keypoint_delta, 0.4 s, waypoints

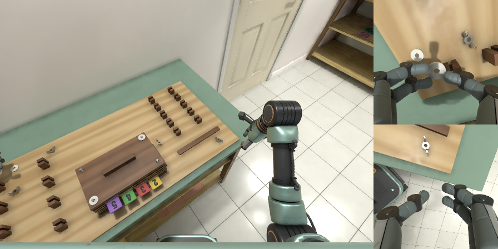R 225 598 358, -9 97 24, 58 -15 80, 19, tips 0 -19 146, 12 18 147, -12 17 147. L -685 641 244, 1 100 -1, 19 -1 -98, 16, tips 0 19 130, 12 -16 131, -12 -12 129. Base. Head 0 54. Camera 1530, 0 81 58, 100 0 0

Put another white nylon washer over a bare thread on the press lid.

R500500500502499506497500498t500500500i500500500m500500500 L588470533497500508516501480t500494497i500508497m500501500 B500500500
